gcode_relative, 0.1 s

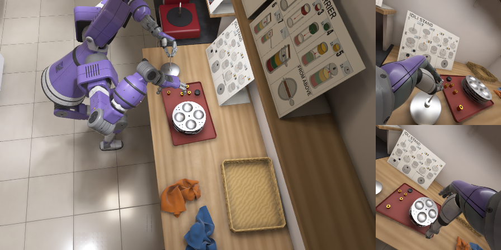R 419 -348 326, 0 0 -100, 100 0 0, 96, tips 15 -12 123, 21 106 124, 4 106 125, -13 107 122. L 490 -5 151, -4 -86 -51, -100 5 -1, 1, tips 14 -38 124, 20 -55 126, 4 -53 125, -12 -49 122. Base. Camera 245 -1101 1551, 16 41 -90, 97 -22 7

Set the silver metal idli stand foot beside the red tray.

T2 G91 G1 X0.0 Y0.0 Z0.0 A0.0 B0.0 C0.0 S0.0
